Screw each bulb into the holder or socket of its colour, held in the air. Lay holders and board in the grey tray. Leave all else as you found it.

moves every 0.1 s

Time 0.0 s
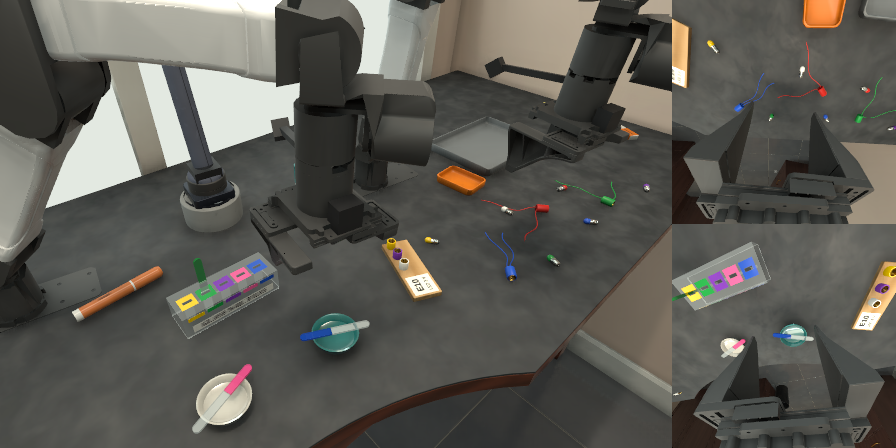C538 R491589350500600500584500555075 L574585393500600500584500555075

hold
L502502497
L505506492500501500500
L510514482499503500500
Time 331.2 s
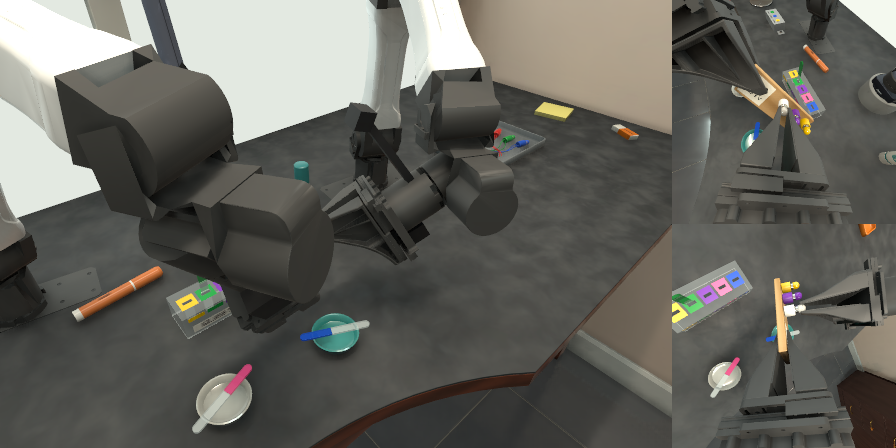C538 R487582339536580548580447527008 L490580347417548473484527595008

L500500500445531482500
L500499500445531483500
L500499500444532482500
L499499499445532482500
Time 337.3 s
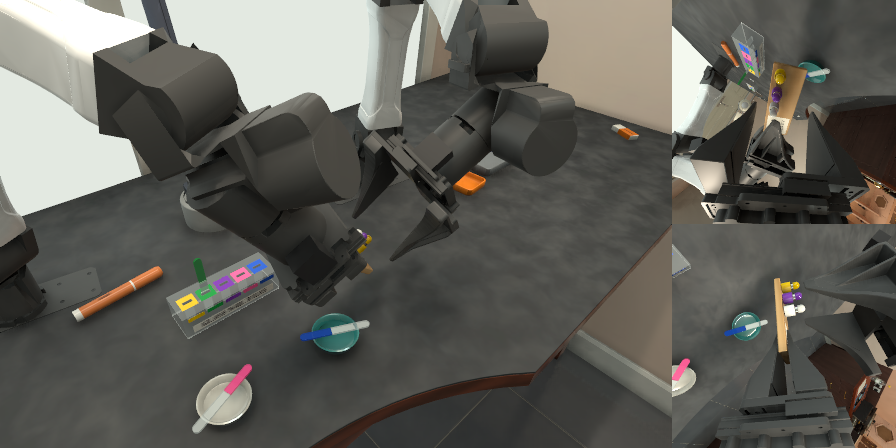C538 R502581341557577529569436533008 L509585348427559466561535429068

L482514494
L486511495
L490508496
L494505497
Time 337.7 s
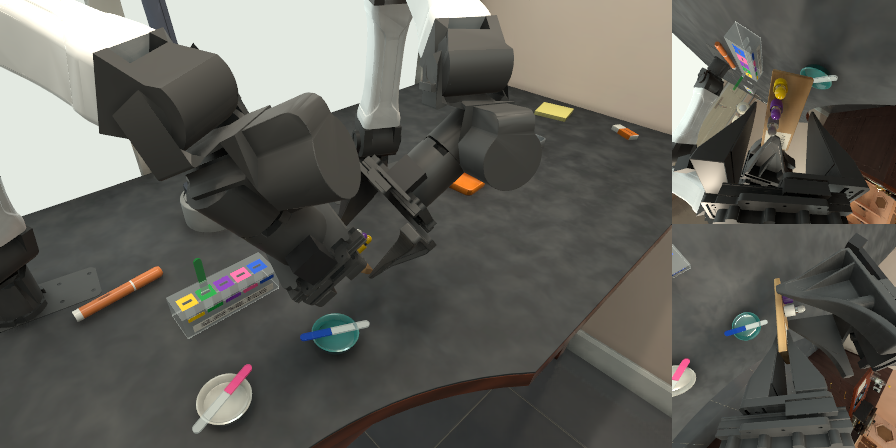C538 R502581341557577529569436533008 L503589346427559465561535429068

L497503499500500500500
hold
hold
L500501500500500500460
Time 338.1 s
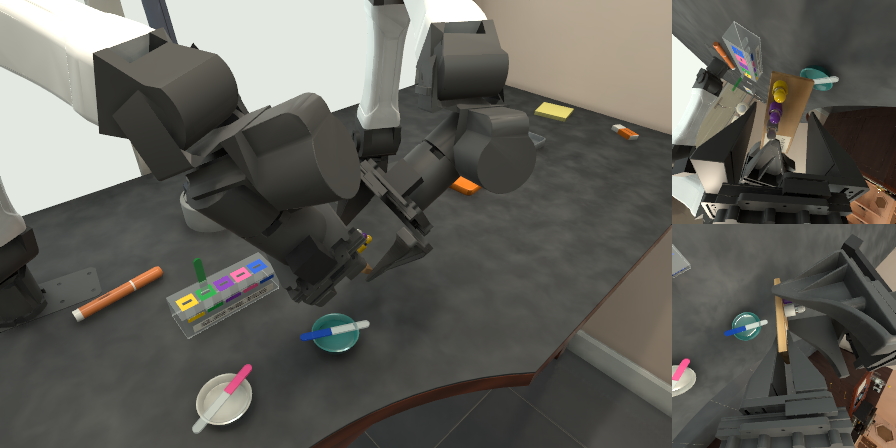C538 R502581341557577529569436533008 L503590346427558465561535429068

L500501500500500500460
L500500500500500500460
L500500500500500500460
L499500500500500500490
L499500500500500500490
L500500500500500500490
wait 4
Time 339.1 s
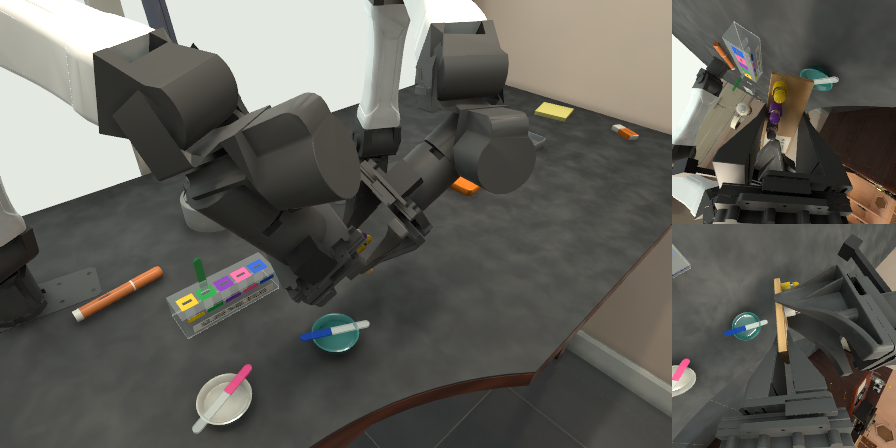C538 R502581341557577529569436533008 L503590346427558465561535429043

R501499500501500499532
hold
hold
R500499500500501500500
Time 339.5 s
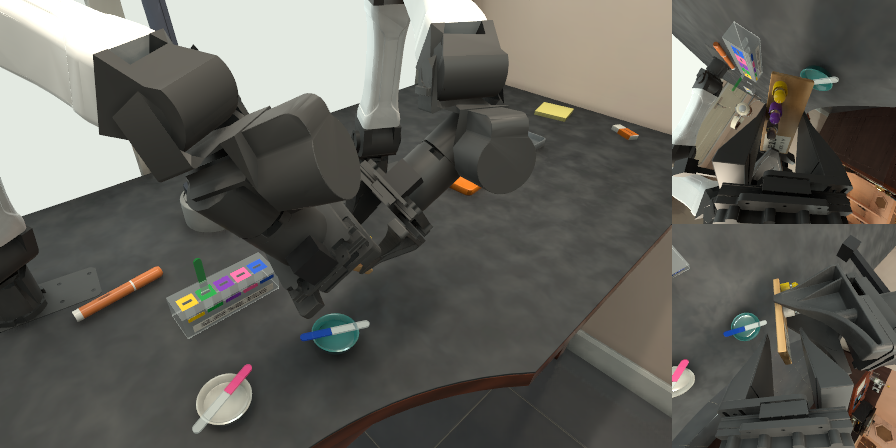C538 R502581341558576529569435533040 L503590346427558465561535429043

R499496498
R496491492
R492481483 L504500502501497500500
R487470471 L511499508503492499500
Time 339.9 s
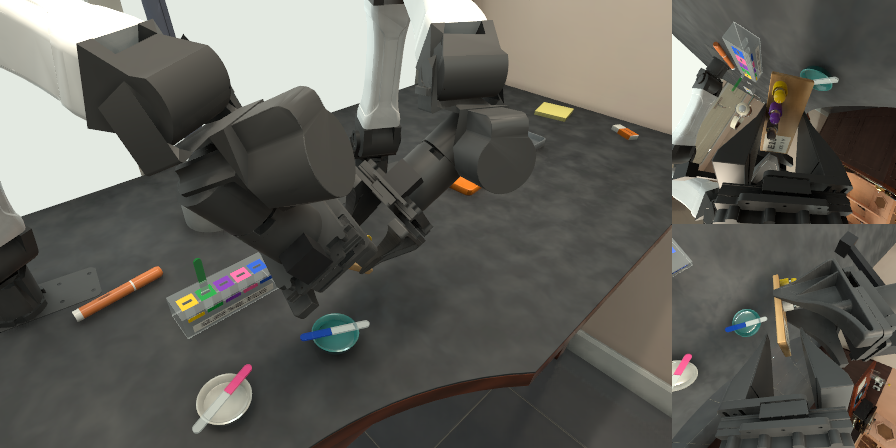C538 R501578338558576529569435532040 L503590346427559465562535430043

R483466459500503500535 L521498517506484498500
R481471449500507501500 L534496526509475496500
R479479444500510501500 L543495535512467496500
R478486442499512501500 L546495541514464496500
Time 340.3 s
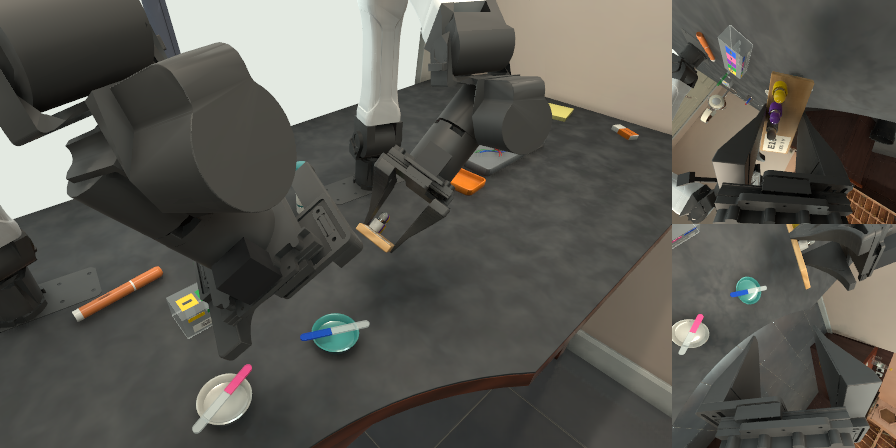C538 R494567321559577524572436527075 L515589355442566453581538455043

R480492450500511501500 L546495545514463498500
R485495463500509500500 L546496548514463499500
R490497479500505500500 L543497549513463500500
R495498490 L541498550513464500500
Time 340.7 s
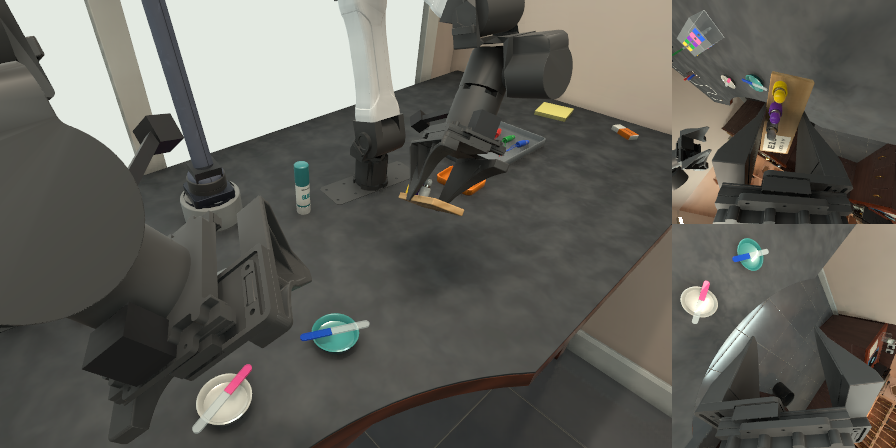C538 R488565306561577516575437519075 L532587373470577444592539504043

R498499497 L538498551512465501500
L535499553512466502500
R500500501501500500500 L531500553511466504500
L529501552511466504500
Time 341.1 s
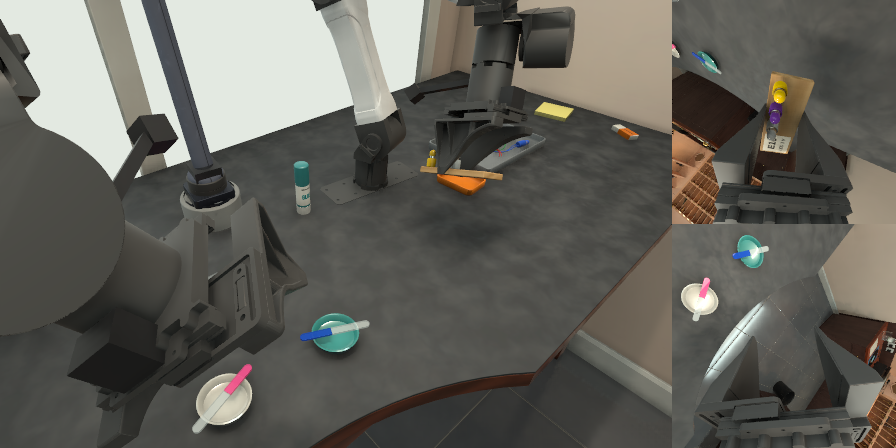C538 R488565305561577516575437518075 L547587393493586449579536549043

L528501552510467504500
L527502555510467504500
L525504557510465505500
L523505559510465506500
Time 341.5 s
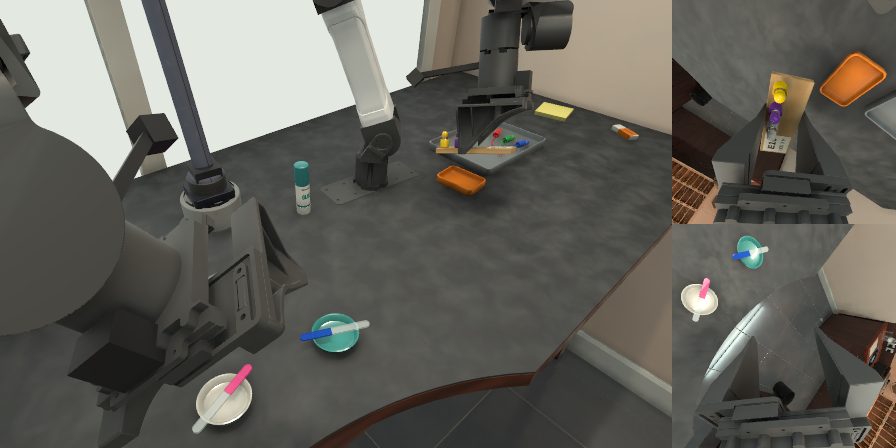C538 R488565305562577516575436518075 L558588413509592462548529582043

L522506561510464507500
L520507562510463508500
L517509562510462508500
L516511564509461508500
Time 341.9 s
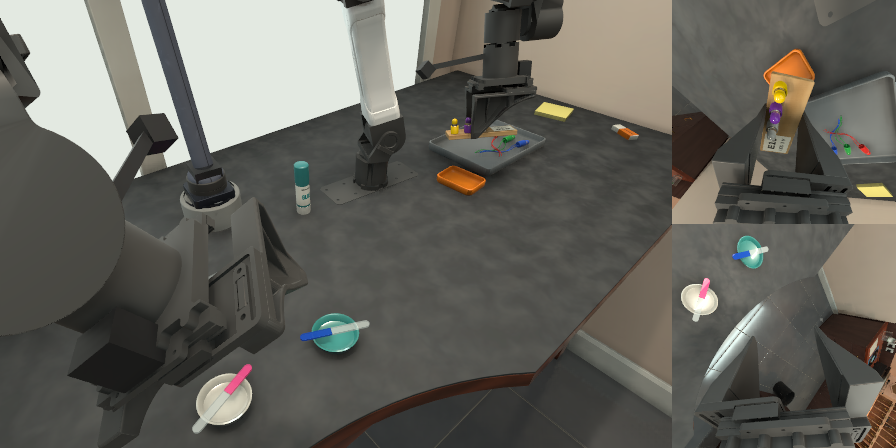C538 R488565305562577516575436518075 L566591436515597481502519598043

L513514564509461508500
L511517563509462508500
L508524559508464509500
L506531552507467508500
